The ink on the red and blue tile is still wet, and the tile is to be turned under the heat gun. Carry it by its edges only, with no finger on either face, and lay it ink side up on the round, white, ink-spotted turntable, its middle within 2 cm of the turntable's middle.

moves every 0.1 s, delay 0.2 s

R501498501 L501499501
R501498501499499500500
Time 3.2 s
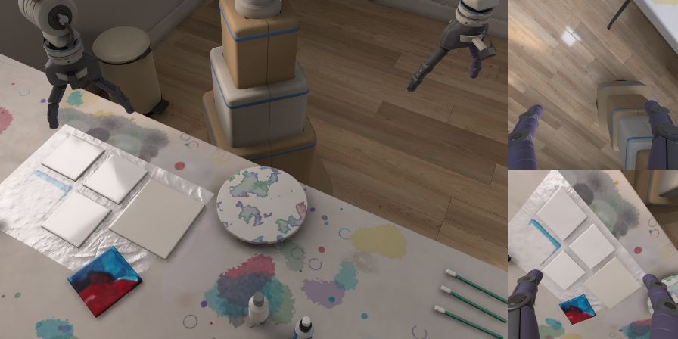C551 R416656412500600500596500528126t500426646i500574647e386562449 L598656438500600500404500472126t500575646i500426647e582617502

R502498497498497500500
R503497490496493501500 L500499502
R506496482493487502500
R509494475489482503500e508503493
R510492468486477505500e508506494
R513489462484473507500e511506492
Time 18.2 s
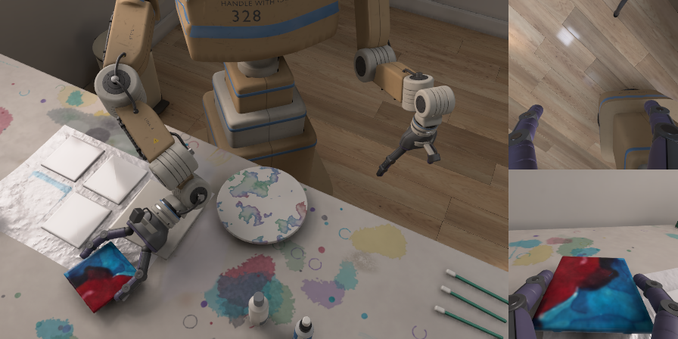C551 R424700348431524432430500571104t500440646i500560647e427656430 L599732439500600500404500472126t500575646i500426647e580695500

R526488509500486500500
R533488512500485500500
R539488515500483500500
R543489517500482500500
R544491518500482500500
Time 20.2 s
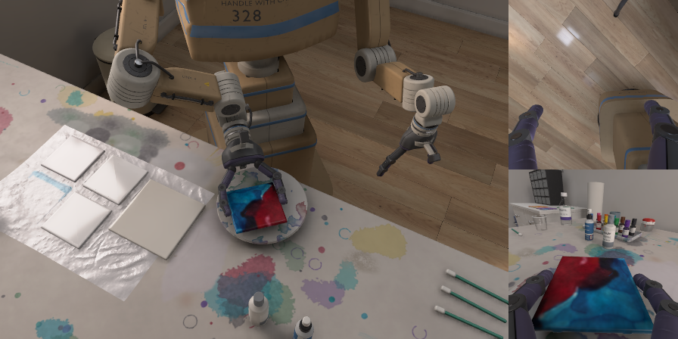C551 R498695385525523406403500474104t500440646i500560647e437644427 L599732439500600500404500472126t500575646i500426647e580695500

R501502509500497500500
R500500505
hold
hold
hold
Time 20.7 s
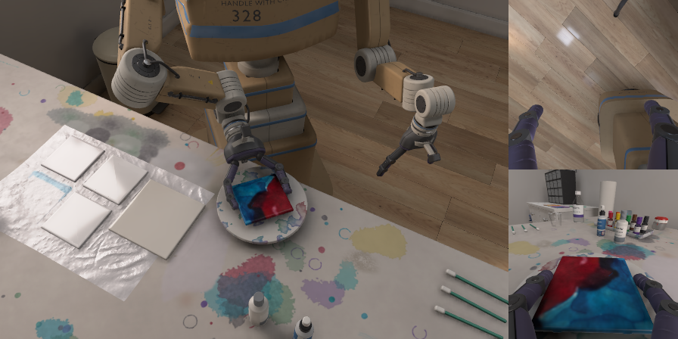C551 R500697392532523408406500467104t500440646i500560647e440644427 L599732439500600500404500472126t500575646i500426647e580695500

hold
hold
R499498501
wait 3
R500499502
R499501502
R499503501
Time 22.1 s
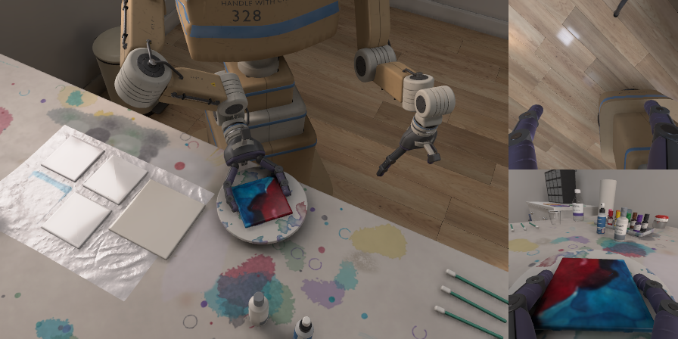C551 R500700391532523408406500467104t500440646i500560647e442644427 L599732439500600500404500472126t500575646i500426647e580695500

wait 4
Rt500504501i500492501
Rt500501500i500497500
Rt500499500i500501500
Rt500497500i500503500
Rt500496500i500504500
hold
hold
Rt500498500i500502500
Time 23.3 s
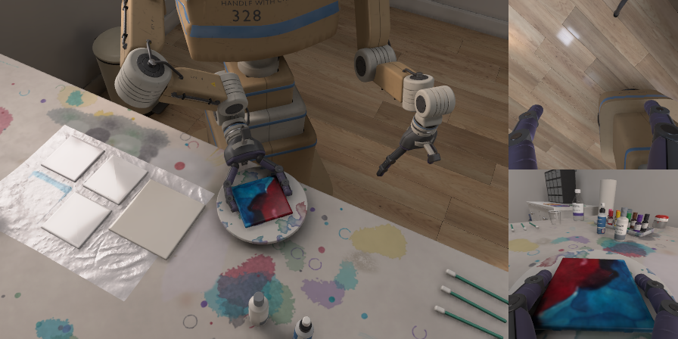C551 R500700392532523408406500467111t500436646i500563647e441644427 L599732439500600500404500472126t500575646i500426647e580695500

R499498501
R499494501
R500489502
R500481503
R499474505i500499500
R498468507500500500500
R497464510
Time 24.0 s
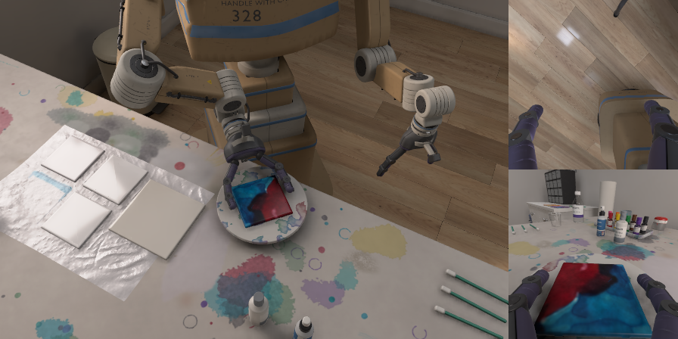C551 R500696392532523408406500467115t500434646i500566647e438645427 L599732439500600500404500472126t500575646i500426647e580695500

R496464512t500501500
R495467513
R496473513
R497479511
R499487508
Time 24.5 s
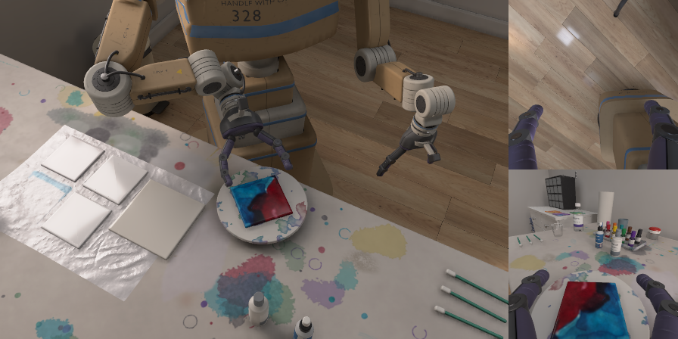C551 R499680396532524408405500467114t500435646i500565647e421656431 L599732439500600500404500472126t500575646i500426647e580695500

hold
hold
hold
hold
hold
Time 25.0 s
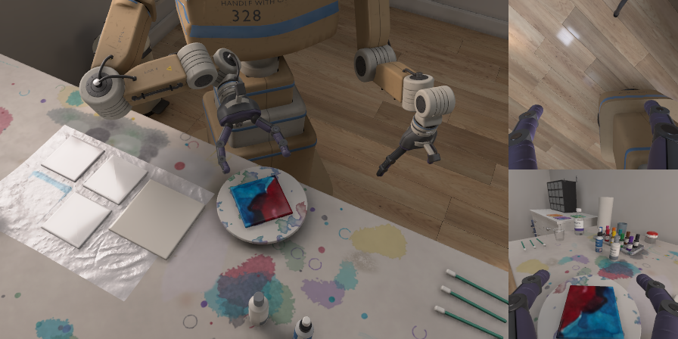C551 R498675399532524408406500467113t500435646i500565647e418660433 L599732439500600500404500472126t500575646i500426647e580695500

hold
hold
hold
hold
hold
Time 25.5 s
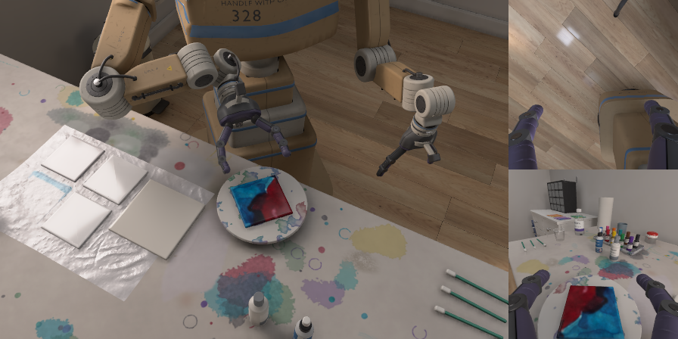C551 R498675399532523408406500467113t500435646i500565647e419660433 L599732439500600500404500472126t500575646i500426647e580695500

hold
hold
hold
hold
hold
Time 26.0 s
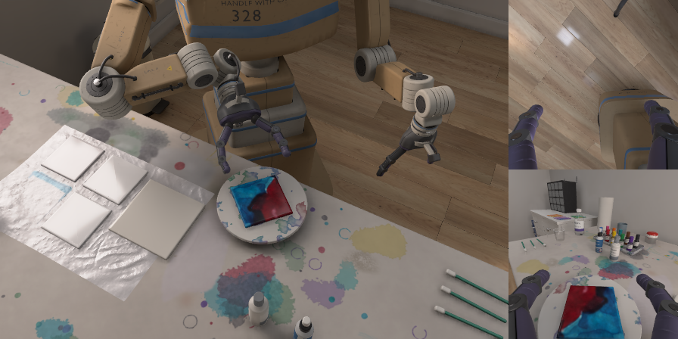C551 R498675399532523408406500467113t500435646i500565647e419660433 L599732439500600500404500472126t500575646i500426647e580695500

done
